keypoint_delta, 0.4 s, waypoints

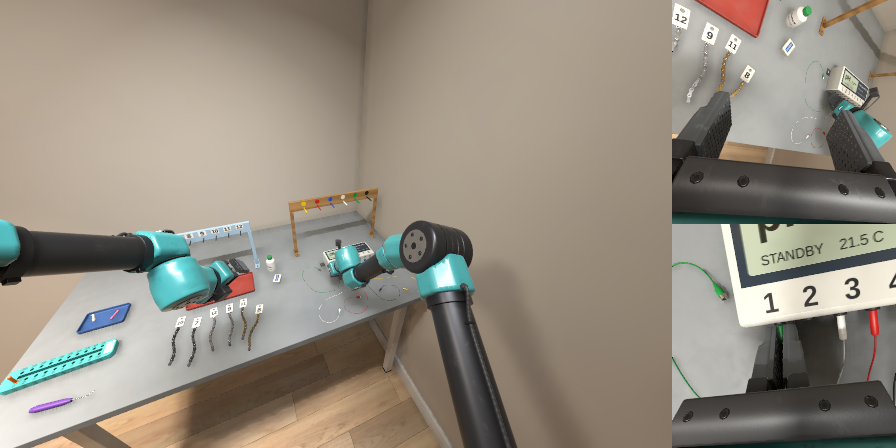R 4 694 723, -20 83 52, 93 -1 37, 4. L -297 456 442, 2 68 73, 74 -50 45, 94. Camera 723, 0 53 85, 100 0 0

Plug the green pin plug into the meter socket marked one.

R500500499490500496510500504 L500500500
